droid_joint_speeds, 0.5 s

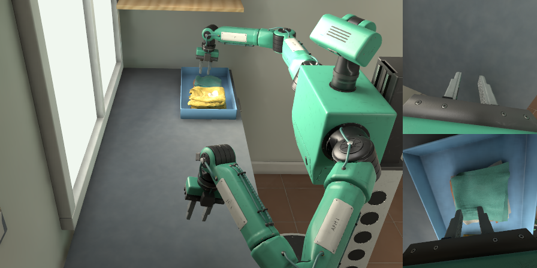R joints 107 91 -113 65 -85 79 -116, 431 -833 874, 11 0 -99, -99 0 -11, 30. L joints 63 57 -54 128 73 -103 -23, 499 266 939, 24 1 -97, -97 -9 -24, 35. Torso joints 561. Base. Camera 542 1113 1782, -5 -83 -55, -100 3 3

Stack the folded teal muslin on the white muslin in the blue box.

[0.00, 0.00, 0.00, 0.00, 0.00, 0.00, 0.00, 0.73, 0.00, 0.00, 0.00, 0.00, 0.00, 0.00, 0.00, 0.68, 0.000, 0.000, 0.000, 0.000]
